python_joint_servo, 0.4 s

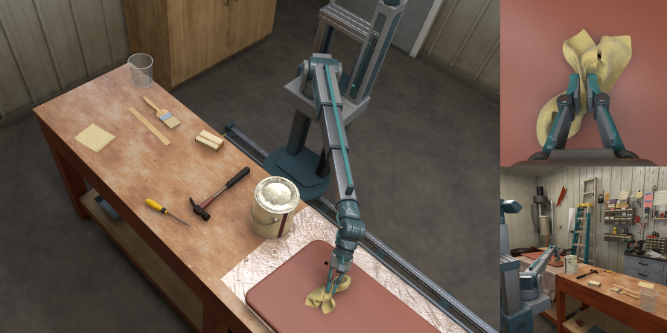R joints -43 94 229 229 -12 -59 -160, 844 684 961, 54 26 -80, 44 -90 0, 7. Torso joints 591. Base. Camera 1581 803 2383, -50 -37 -78, -68 72 9
arm.servo_j([-0.749, 1.638, 0.229, 0.229, -0.206, -1.022, -2.791])
arm.gripper.move(0.007)
torso.move(0.591)
base.move(0.000, 0.000, 0.000)

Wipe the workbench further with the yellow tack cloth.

arm.servo_j([-0.703, 1.674, 0.232, 0.232, -0.195, -1.054, -2.812])
arm.gripper.move(0.005)
